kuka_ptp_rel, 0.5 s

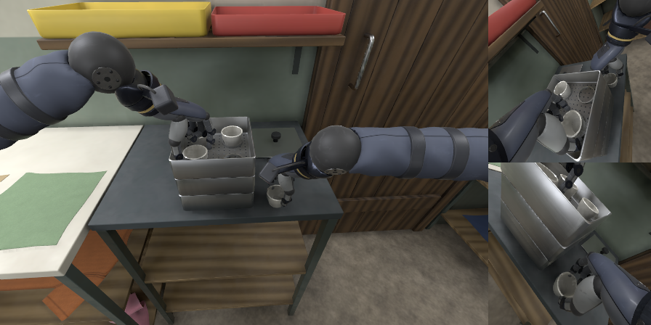R joints 103 43 -100 123 64 -65 65, 488 -81 33, 0 0 -100, 92 40 0, 25, tips 15 18 124, 15 73 125, 6 44 67, -10 40 60, -21 40 54. L joints 96 46 -72 112 86 -76 27, 503 102 145, 0 0 -100, -75 66 0, 38, tips 15 -11 124, 15 -83 126, 6 -44 74, -10 -41 66, -21 -39 59. Torso joints 501. Base. Head 0 40. Camera 135 0 422, 77 0 -64, 0 -100 0

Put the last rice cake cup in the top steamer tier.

R: PTP_REL {A1 3.73, A2 0.39, A3 3.35, A4 -1.30, A5 6.83, A6 -2.52, A7 -3.56}
R: GRIP(10.6)
R: SET_thumb({thumb_x -0.1, thumb_y -2.0, thumb_z 0.6})
R: SET_index({index_x -0.2, index_y 3.6, index_z 1.0})
R: SET_middle({middle_x 0.0, middle_y 1.1, middle_z -3.4})
R: SET_ring({ring_x 0.1, ring_y 1.6, ring_z -2.8})
R: SET_little({little_x -0.4, little_y 1.3, little_z -2.8})
L: PTP_REL {A1 2.76, A2 -1.29, A3 1.85, A4 -2.53, A5 2.84, A6 -3.03, A7 -0.80}
L: GRIP(38.2)
